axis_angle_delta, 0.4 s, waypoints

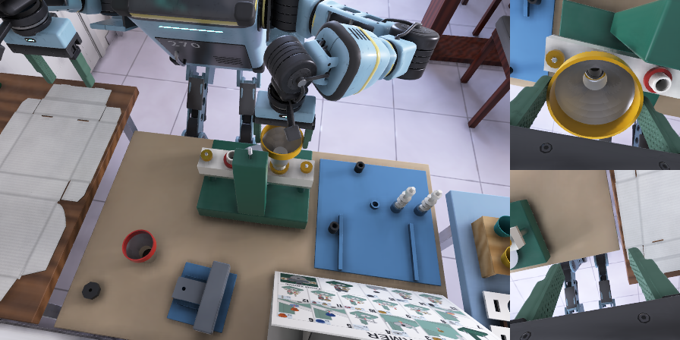R 459 -163 405, 0 1 -100, -1 -100 -1, 73. L 461 269 284, 0 0 -100, 0 -100 0, 93. Base. Camera 887 277 871, -50 -8 -86, -14 99 -1

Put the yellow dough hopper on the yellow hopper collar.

right position: 0.0 0.0 0.0
left position: 0.0 0.0 -1.0; rotation: 0.00 0.00 1.00 0.5; gripper: 8.4
